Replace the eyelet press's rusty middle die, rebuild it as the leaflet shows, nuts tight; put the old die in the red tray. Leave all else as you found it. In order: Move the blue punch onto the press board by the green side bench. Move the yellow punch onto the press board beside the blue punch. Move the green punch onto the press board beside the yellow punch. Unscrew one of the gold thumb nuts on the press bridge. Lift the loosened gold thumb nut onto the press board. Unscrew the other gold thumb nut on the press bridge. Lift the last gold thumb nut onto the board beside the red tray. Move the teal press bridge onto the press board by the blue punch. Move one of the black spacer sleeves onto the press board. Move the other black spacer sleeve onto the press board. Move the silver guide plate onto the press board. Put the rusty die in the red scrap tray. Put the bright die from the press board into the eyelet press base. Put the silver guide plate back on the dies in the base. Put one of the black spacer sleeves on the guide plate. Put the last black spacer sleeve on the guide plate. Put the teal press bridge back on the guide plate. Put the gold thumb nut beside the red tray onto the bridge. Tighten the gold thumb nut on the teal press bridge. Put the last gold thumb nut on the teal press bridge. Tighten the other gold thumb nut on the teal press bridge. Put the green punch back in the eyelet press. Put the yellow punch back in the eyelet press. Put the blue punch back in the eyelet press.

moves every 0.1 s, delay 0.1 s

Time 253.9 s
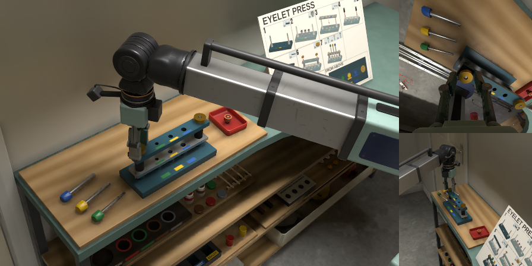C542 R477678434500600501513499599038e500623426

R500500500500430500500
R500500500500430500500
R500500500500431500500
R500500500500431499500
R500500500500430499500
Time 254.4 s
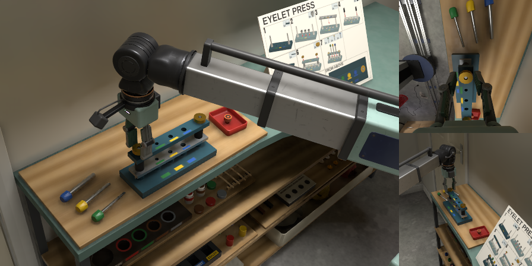C542 R477678434500600501425500566038e500623426

R500500500500430499500
R500500500499430500500
R500500500499431500500
R500500500500431500500
R500500500500442500500
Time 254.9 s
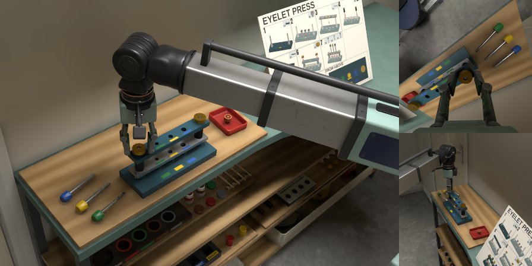C542 R477678434500600500403500474038e500623426

R500500500500463500500
R500500500500482500500
hold
hold
hold
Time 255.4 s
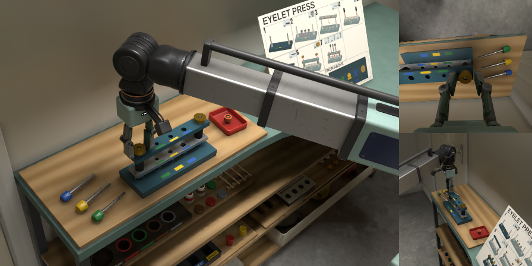C542 R477678434500600500423500437038e500623426

R500500500500500500480
hold
hold
hold
hold
hold
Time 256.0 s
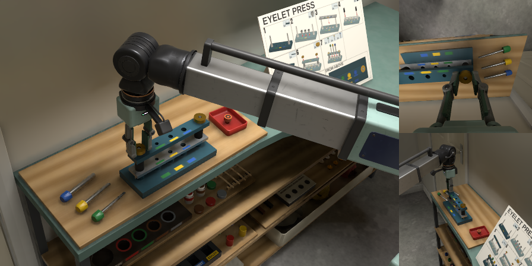C542 R477678434500600501423500437027e500623426

R499500500500504500500
R499500500500522500500
R499500500500543500500
R499500500500559500500
R500500500500566500500
R500500500500569500500
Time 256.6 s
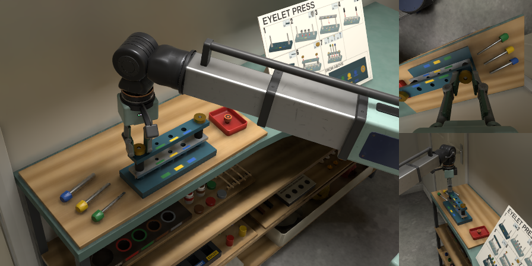C542 R477678434500600500405501469027e500623426

R500500500500569500500
R500500500500570500500
R500500500501570500500
R500500500501570500500
R500500500501570501500
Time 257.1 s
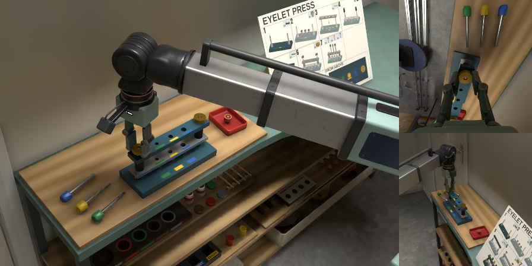C542 R476678434501600500421500561027e500623426

R501500500501569501500
R501500500501569501500
R501500500500570500500
R501500500500570500500
R501500499500570500500
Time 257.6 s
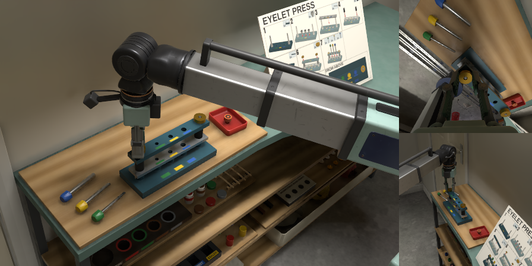C542 R476678434500600500507500600027e500623426

R501500499501570500500
R501500499501570500500
R501500499501570500500
R501500499500569500500
R500500499500569500500
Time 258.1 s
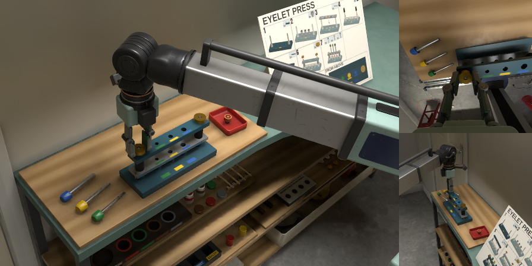C542 R476678435500600500587500549027e500623426

R500500499500570500500
R500500499500570500500
R500500499500570500500
R500500499500570500500
R500500499501570500500
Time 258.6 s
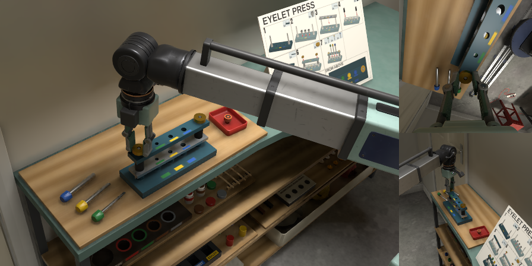C542 R477679435501600500589500455027e500623426

R499500499501569500500
R499500499501569500500
R499500499501566501500
R499500499501548501500
R499500499501527501500
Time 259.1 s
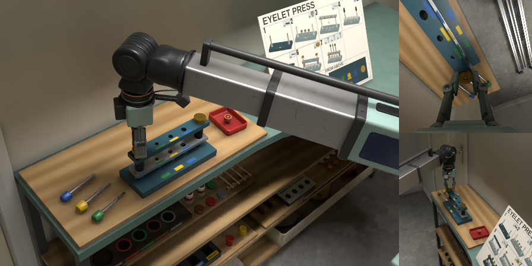C542 R477679434501600500513500401027e500623426

hold
hold
hold
hold
R499500499500500500511
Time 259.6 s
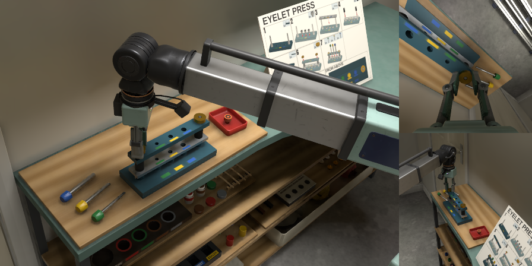C542 R477679434501600500489500401027e500623426

hold
hold
hold
hold
hold
R500500501500488500500
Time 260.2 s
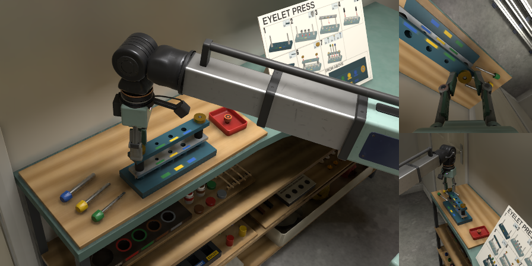C542 R477679434501600500489500401038e500623426

R500500501500467500500
R500500500500448500500
R500500500500437500500
R500500500500432500500
R500500500500431500500
